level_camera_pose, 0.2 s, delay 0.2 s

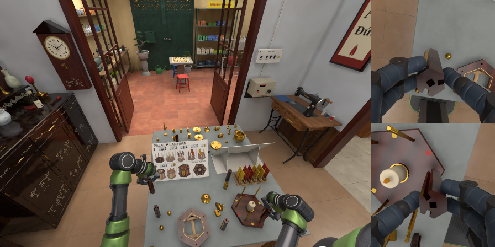R 448 843 322, 12 99 5, 42 -1 -91, 20, tips 0 -20 145, 12 17 146, -12 18 147. L -184 685 405, -3 98 17, 98 0 20, 17, tips 0 17 145, 12 -15 146, -12 -20 146. Base. Head -6 38. Camera 1841, 0 61 79, 100 0 0
R612711331512599505542499409020t500500500i500500500m500500500 L454671351497598517598500520017t500500500i500500500m500500500 B500500500 E500500

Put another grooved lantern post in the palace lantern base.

R612723331512599505542500409004t500512495i500494498m500488496 L454671351497598517598500520002t500492498i500502500m500511496
